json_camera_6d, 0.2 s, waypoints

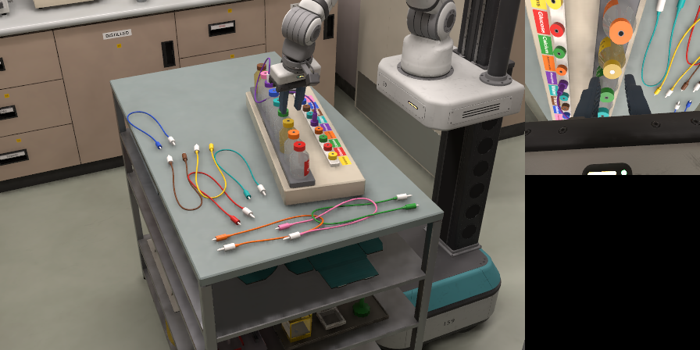R 68 -166 1577, -8 70 71, -90 26 -36, 30. Base. Camera 924, -3 -83 -55
{"arm": {"position": [0.068, -0.166, 1.577], "rotation": [0.438, 0.663, -0.607, -0.896, 0.264, -0.357], "gripper": 0.030}, "base": [0.000, 0.000, 0.000]}

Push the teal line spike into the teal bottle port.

{"arm": {"position": [0.019, -0.137, 1.560], "rotation": [0.394, 0.443, -0.806, -0.918, 0.242, -0.316], "gripper": 0.030}, "base": [0.000, 0.000, 0.001]}
